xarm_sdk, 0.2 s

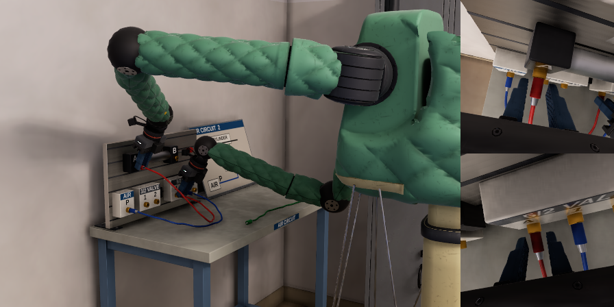R 898 -211 878, 48 6 -87, -5 -99 -9, 26. L 908 17 1022, 47 -10 -87, -5 -99 9, 26. Base. Camera -378 1593 1381, 50 -85 -16, -86 -51 0
right.set_servo_cartesian([897.6, -210.6, 878.1, -174.2, -28.6, -5.5])
right.set_gripper_position(203)
left.set_servo_cartesian([907.9, 16.7, 1022.0, 174.3, -28.5, -0.4])
left.set_gripper_position(203)
base.move(0.0, 0.0, 0.0)

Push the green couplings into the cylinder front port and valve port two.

right.set_servo_cartesian([891.4, -217.2, 889.9, -174.3, -29.2, -7.0])
left.set_servo_cartesian([904.4, 15.6, 1028.9, 174.6, -28.9, 1.0])
base.move(0.1, 0.0, 0.0)
